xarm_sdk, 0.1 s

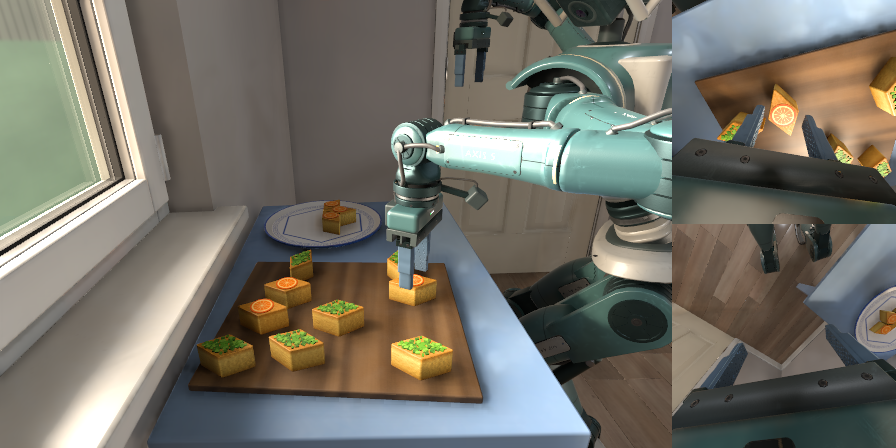R 336 -105 1068, 0 0 -100, 0 100 0, 110. L 167 453 825, 0 1 -100, -14 99 1, 54. Base. Camera -118 964 1163, 60 -69 -40, -77 -64 -5
right.set_servo_cartesian([336.4, -105.0, 1067.6, 180.0, 0.0, 180.0])
right.set_gripper_position(850)
left.set_servo_cartesian([166.8, 452.6, 824.5, 179.7, 0.1, -171.9])
left.set_gripper_position(416)
base.move(0.0, 0.0, 0.0)

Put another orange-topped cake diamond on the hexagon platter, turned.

left.set_servo_cartesian([166.8, 452.6, 807.5, 179.7, 0.2, -171.9])
left.set_gripper_position(393)
